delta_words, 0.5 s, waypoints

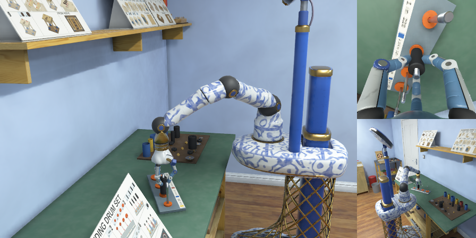R -85 688 1403, 1 100 -1, -100 1 -8, 25, tips 0 -20 146, 17 11 146, -17 10 145. Base. Camera 772, -1 28 96, 100 3 0

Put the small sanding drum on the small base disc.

R down 3 tipaway 0 open 14t500492500i507504501m493504500 B500500500
